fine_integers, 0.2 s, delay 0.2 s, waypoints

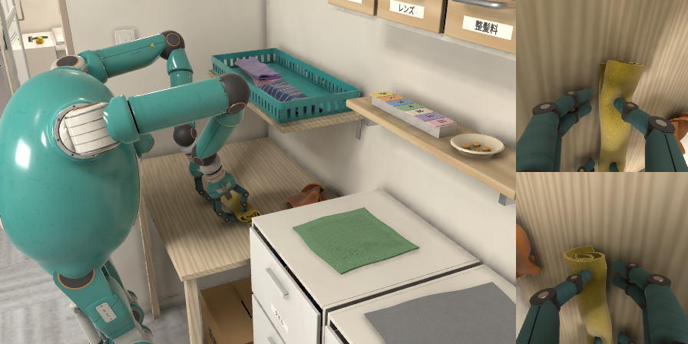R 417 -45 33, 39 2 -92, -92 1 -39, 29, tips 0 -24 146, 12 22 147, -12 22 147. L 409 111 31, 38 -3 -92, 92 1 38, 31, tips 0 26 146, 12 -22 147, -12 -22 147. Base. Camera -68 -1414 868, 34 83 -43, 92 -39 -3
41697,-4489,3253,-19922,19951,-3757,2901,0,-2404,14553,1152,2206,14683,-1152,2208,14675,40882,11093,3062,19921,19916,3664,3086,0,2558,14580,1152,-2245,14667,-1152,-2230,14701,0,0,0

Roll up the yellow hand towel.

41030,-4460,3223,-19962,20003,-3671,3171,0,-2466,14556,1152,2339,14682,-1151,2370,14674,40227,11101,3034,19983,19972,3573,3083,0,2490,14574,1152,-2340,14667,-1151,-2370,14700,67,17,0
